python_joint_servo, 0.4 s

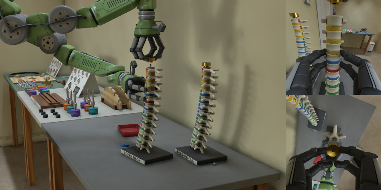R joints 10 27 62 26 66 -155 -151, 611 -290 364, 0 0 -100, -89 -46 0, 22, tips 18 -19 130, 18 19 130, -18 9 126, -18 -10 126. L joints -29 32 22 17 109 -49 -4, 615 -296 248, 30 -94 -17, -95 -30 0, 29, tips 18 22 146, 18 -23 146, -18 -24 146, -18 23 146. Torso joints 770. Base. Camera 213 -1713 520, 25 95 -19, 97 -26 -1
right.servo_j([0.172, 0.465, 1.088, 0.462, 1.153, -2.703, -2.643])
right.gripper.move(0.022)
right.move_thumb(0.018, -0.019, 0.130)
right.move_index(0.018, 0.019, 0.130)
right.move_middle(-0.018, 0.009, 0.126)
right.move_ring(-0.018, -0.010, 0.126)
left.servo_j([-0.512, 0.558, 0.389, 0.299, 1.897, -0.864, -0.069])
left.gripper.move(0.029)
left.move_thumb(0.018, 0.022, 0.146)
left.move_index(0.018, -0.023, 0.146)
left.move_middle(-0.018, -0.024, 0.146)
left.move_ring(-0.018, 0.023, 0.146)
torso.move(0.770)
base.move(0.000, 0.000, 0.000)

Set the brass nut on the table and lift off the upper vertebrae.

right.servo_j([0.171, 0.468, 1.095, 0.454, 1.156, -2.707, -2.638])
right.gripper.move(0.008)
right.move_thumb(0.019, -0.012, 0.128)
right.move_index(0.018, 0.008, 0.125)
right.move_middle(-0.018, 0.010, 0.126)
left.servo_j([-0.512, 0.557, 0.390, 0.299, 1.897, -0.864, -0.069])
left.gripper.move(0.014)
left.move_thumb(0.018, 0.008, 0.141)
left.move_index(0.019, -0.001, 0.138)
left.move_middle(-0.017, -0.001, 0.137)
left.move_ring(-0.017, 0.002, 0.138)
